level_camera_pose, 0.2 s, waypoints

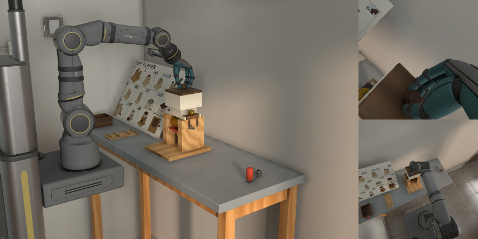R 13 360 1692, 2 100 3, 82 -3 57, 17, tips 12 23 105, 20 53 106, 5 54 105. Base. Camera 610, 0 28 96, 100 1 0
R503590673502600503582497557017t500500500i500500500m500500500 B500500500

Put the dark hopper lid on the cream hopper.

R503590673502600504582496557019t500499500i500501500m500501500
